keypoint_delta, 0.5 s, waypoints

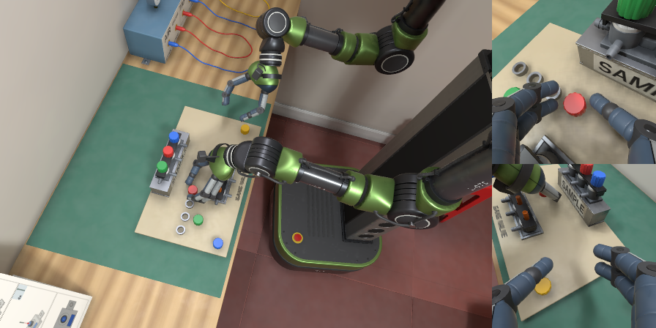R 59 784 534, -60 62 -51, -76 -22 62, 46, tips 0 -33 146, 12 30 147, -12 31 147. L -46 849 317, -63 67 -38, -31 23 92, 35, tips 0 27 145, 12 -25 147, -12 -25 147. Camera 880, 10 90 42, 99 -11 0

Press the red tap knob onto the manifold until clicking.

R500500500492498507508502493t500506499i500496500m500495500 L500500500503497490496502511t500490500i500505500m500505500
